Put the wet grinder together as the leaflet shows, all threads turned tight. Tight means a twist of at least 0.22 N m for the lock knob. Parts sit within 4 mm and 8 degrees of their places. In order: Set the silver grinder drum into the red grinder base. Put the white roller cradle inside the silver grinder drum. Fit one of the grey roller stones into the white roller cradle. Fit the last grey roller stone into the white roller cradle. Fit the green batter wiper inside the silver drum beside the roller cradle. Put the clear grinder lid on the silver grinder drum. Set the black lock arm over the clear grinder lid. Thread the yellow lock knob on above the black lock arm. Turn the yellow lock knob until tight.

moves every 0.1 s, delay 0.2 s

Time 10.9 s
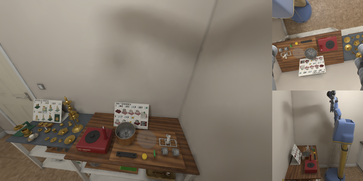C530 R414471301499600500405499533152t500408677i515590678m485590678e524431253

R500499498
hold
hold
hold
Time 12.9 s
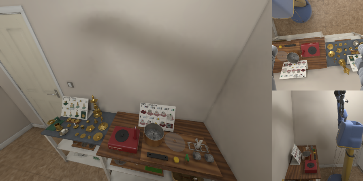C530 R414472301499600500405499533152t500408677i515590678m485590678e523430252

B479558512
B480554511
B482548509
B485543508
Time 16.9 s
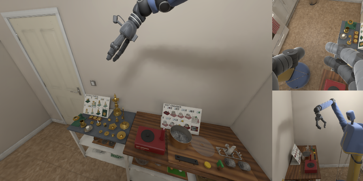C530 R469521374436576490504517598037t500465677i515524678m485524678e586442280

R531543518491521505500t500511496i500489497m500489497e547529513
R533544517491521505500t500503499i500498499m500498499e544530511
R532543515491520505500t500511497i500495498m500495498e548534511
R532544513491520506500t500499502i500506502m500506502e547536511
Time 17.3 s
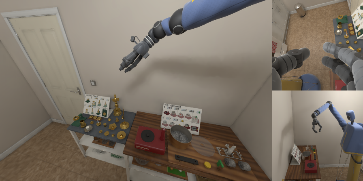C530 R483539383428569500530532590019t500476675i515517677m485517677e605452286

R532544512491520505500t500498502e543534508
R532544510490521505500e545540507
R531544508490521505500e544541505
R532546508490521505500e539539502
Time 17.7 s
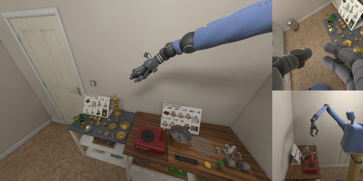C530 R497558390424564512550547573021t500477676i515521678m485521678e624466290

R531545506491520505500e540544502
R531546505491520504500e539545500
R532545504490521504500e533538497
R532545502490521504500e528534496
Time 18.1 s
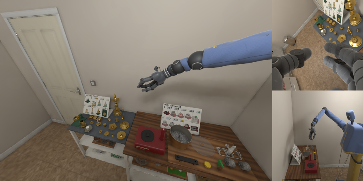C530 R511577394424560526564561547023t500476676i515522678m485522678e641483291

R531545500490521504500e533544495
R531546499491520504500
R532546498491521504500
R532545498491521504500
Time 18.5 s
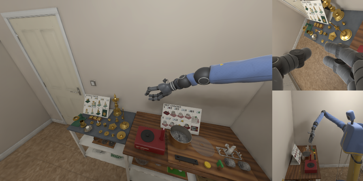C530 R525596396430560539569570517023t500476676i515522678m485522678e654499290

R531545495490521504500e523537491
R532545494490521503500e524543490
R532544493490521503500e520537490
R532544492491521503500e514528492
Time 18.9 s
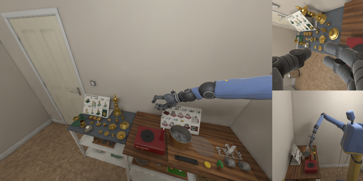C530 R539616395439562550565575487023t500476676i515522678m485522678e664514287

R531543491491521503500
R531544489491522502500e514531491
R532544488491522502500e516539489
R532543487491522501500
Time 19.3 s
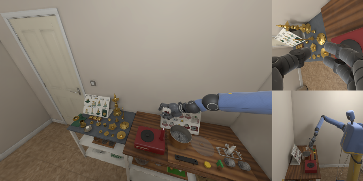C530 R554635393452566557553574458023t500476676i515522678m485522678e671527283

R533541486491521501500
R532541485491521501500
R532541484491522501500e502515500
R531541482491522500500e504523498
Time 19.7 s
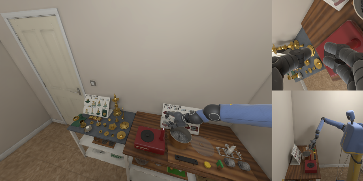C530 R569654387468573560534568435023t500476676i515522678m485522678e676540280

R532540481491522499500e505530497
R533539480492522498500
R531535481493521498500
R528533481493520498500
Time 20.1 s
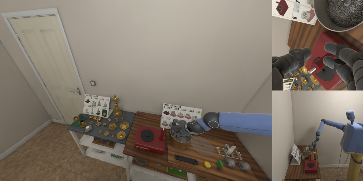C530 R584672380486580558510559420023t500476676i515522678m485522678e678549278

R524528482493517497500
R521524483494515497500
R517519486495513497500e494505511
R513514489497510497500e494503509
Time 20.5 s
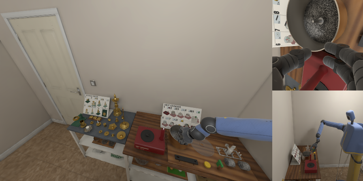C530 R595684374501585552491552415023t500476676i515522678m485522678e677555280

R507506494498505498500
hold
hold
hold
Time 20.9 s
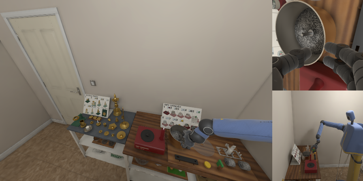C530 R602691369510587547480548415023t500476676i515522678m485522678e675557283

hold
hold
R498498500
R497497499
hold
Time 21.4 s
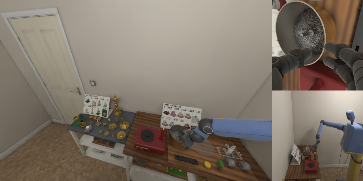C530 R601690369510588547480548415023t500476676i515522678m485522678e675556284

hold
hold
R503512503
R507527505500501499500e502526497
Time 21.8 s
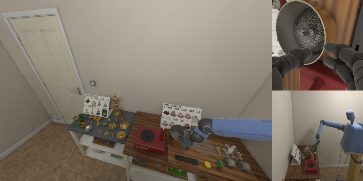C530 R601690369510588547480548415023t500476676i515522678m485522678e675556284

R506540504
R503544502
R500544500e500539496
R499539498e500535495
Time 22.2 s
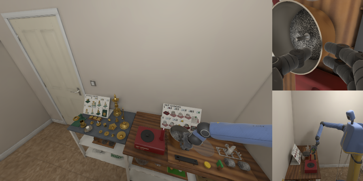C530 R603701371511588547480548415023t500476676i515522678m485522678e675565284

R498530497e499525497
R498521499e498517499
R498516500e499511500
R498513499
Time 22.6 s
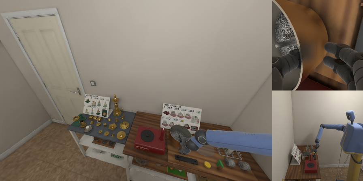C530 R604718371512588547480548415023t500476676i515522678m485522678e673577284

R498506499
hold
hold
hold
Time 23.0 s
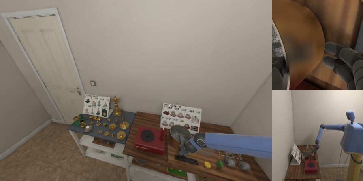C530 R604723371512588547480548415023t500476676i515522678m485522678e672581285

Rt500504500i500495500m500495500
Rt500505500
Rt500505500i500494500m500494500
Rt500505500i500494500m500494500
Rt500505500i500494500m500494500
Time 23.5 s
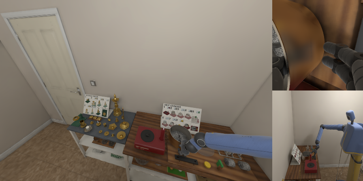C530 R604723371512588547480548415017t500479677i515519678m485519678e673581285

Rt500505500i500494500m500494500
Rt500502500i500494500m500494500
Rt500499500i500494500m500494500
Rt500506498i500495498m500495498
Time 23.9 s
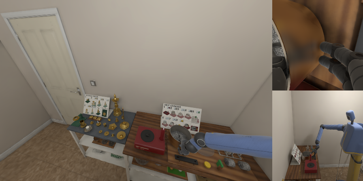C530 R604723371512588547480548415005t500485677i515513678m485513678e672581285

Rt500519491i500488493m500488493
Rt500529484i500480489m500480489
Rt500530483i500479488m500479488
R499497499i500478489
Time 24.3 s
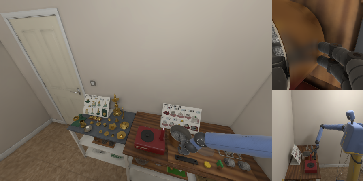C530 R604723371511588547480548415001t500486676i515509678m485509678e672581285

R499490499
R499482499
R498474500m500478489
R497469500
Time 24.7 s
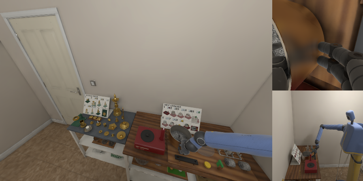C530 R604722370511589545480546414000t500488676i515509678m485510677e672580285

R497463501e508481492
R497451500
R497443500
R497440501
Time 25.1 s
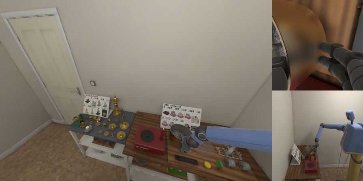C530 R604714370511590542479544412002t500488676i515512678m485512678e673574284

R498439502e509470485
R497437501e508466487
R493436502e506468488
R488437502507500498500e503470491
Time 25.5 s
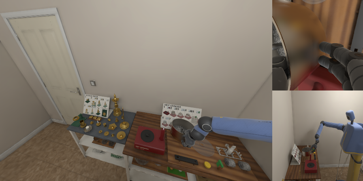C530 R604689370510590542479543412002t500488676i515512678m485512678e676561282

R482439502e499474498
R476442501507500498500e494475505
R468445502508500498500e489473512
R462450502e483474519
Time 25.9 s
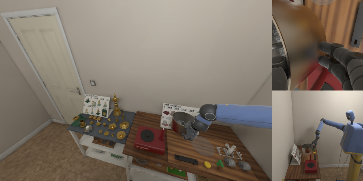C530 R600669370511590543479544413002t500488676i515512678m485512678e675546281

R455457501e477476526
R451462501507499498500e472477531
R447469501508499498500e466479536
R446474501e460482539
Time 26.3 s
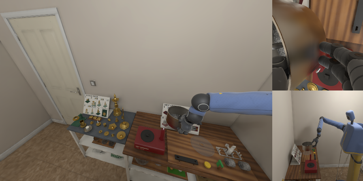C530 R586652370511589544479545413002t500488676i515512678m485512678e667534291

R444479500e456483540
R444482500507500498500e452485541
R444486500508500498500e448488541
R444492500e445491540
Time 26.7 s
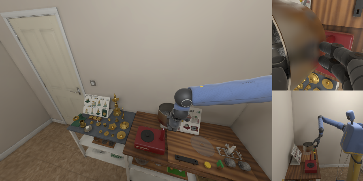C530 R562642370511588545480547414002t500488676i515512678m485512678e650525307

R444500500507500499500e443498539
R446508499507500499500e439502538
R452520498507500498500e434495535
R460529499507499498500e434499531
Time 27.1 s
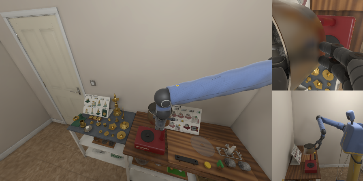C530 R540643370512587547480549415001t500488676i515512678m485512678e628521324

R470538499e438501526
R480544497507500499500e450515523
R490545498e467529519
R496544498e481538515
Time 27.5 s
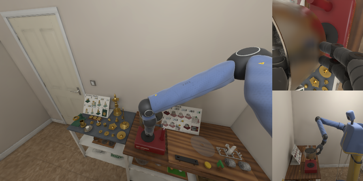C530 R524658370512587549481550416002t500488676i515512679m485513678e604522336

R500537498e492541511
R500528497e497539508
R501513498e496524505
Re493509504
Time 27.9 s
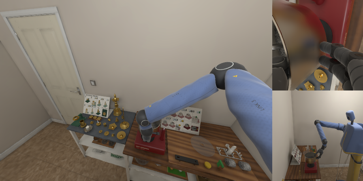C530 R522678370512587549481550416002t500488676i515513679m485513679e597536342

R499493498
hold
R499496498508500498500
R497505498510500497500
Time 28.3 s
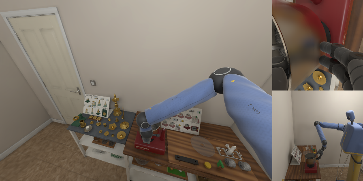C530 R523680370512586549481550416002t500488675i515513679m485513679e598542342

R494515497511501497500e479518508
R494519496e479523508
R496517497508502497500
R498514497
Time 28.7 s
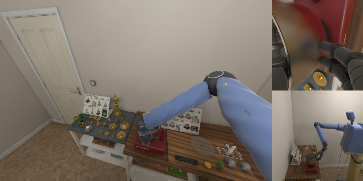C530 R521686370512584553481555418002t500488675i515513679m485514679e595546344

R499510498
R500504497
Re496500501
Re495498501
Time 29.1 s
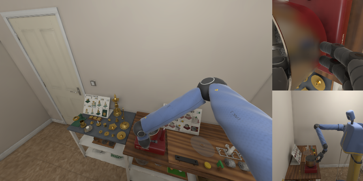C530 R521694369514583554480556419002t500489675i515513679m485514679e591555345

R499494499e495497501
R498494499507500498500
Re495497501
R499495499e497497501
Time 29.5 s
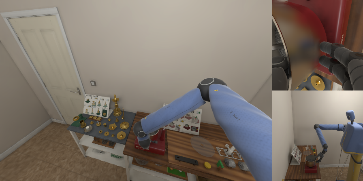C530 R521695369514583554480556419002t500489675i515513679m485514679e591556346

R500496499e501497500
R500497499505500499500
R500500500504500499500
R500502499504500499500
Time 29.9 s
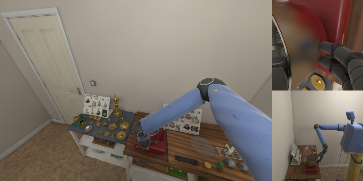C530 R521695369514583554481556420002t500489675i515513679m485514679e590556346

R499502499
R499502499
R499501499
R499501498
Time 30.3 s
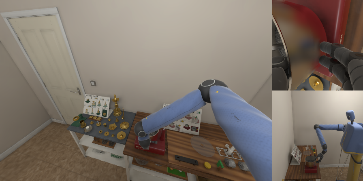C530 R521698369513584552480554418002t500489675i515513679m485514679e592557345

R499501498
R499502499
Re498500500
R499497500e499497500
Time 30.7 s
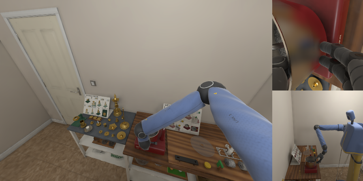C530 R521700369514584553480555419002t500489675i515513679m485514679e592560346

Re498496500
Re498496501
Re497496501
Re497496501
R499500500500500499500t500521489i500480491m500480491e496496501
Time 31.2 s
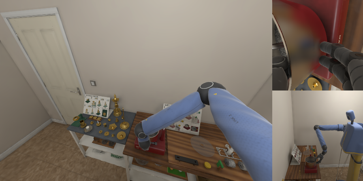C530 R521701369513584552480554418002t500489675i515513679m485514679e592561345

Rt500507497i500493498m500493498
R500499500t500499500i500501500m500501500
Rt500497500i500503500m500503500
Rt500497500i500504500m500504500
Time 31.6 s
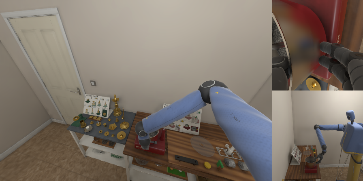C530 R521701370513586550480551417002t500488676i515513679m485513679e593559346

Rt500496500i500505500m500505500
Rt500487501i500513500m500512500
Rt500486501m500512500
Rt500490500m500508499
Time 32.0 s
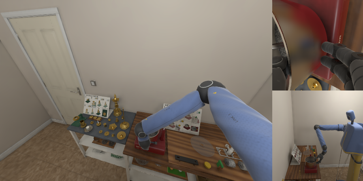C530 R522701370514584552480554418010t500485676i515517679m485517679e592559346

Ri500503500
Rt500499500
hold
hold
Ri500500499
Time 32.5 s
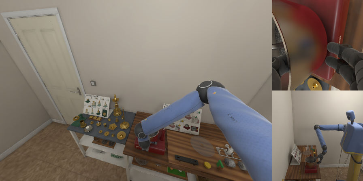C530 R522701370514584552480554418034t500471677i515528678m485528678e591559346

R498498499
hold
R499496499
R499489500
R499480500
R499472499
R499467499
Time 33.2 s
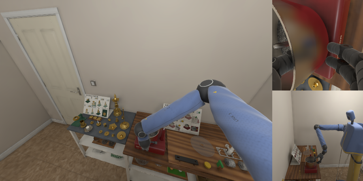C530 R522698370514584552480554418034t500471677i515528678m485528678e591558346

R498463500e506472496
R499463499e506468495
R502462499500501500500
R507462500500502500500
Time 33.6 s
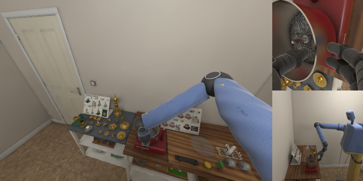C530 R521684370514584552480554418034t500471677i515528678m485528678e593547345

R522468499499506502500
R540476498498510503500
R552485497497512504500e556487475
R556493497497513504500e557493473
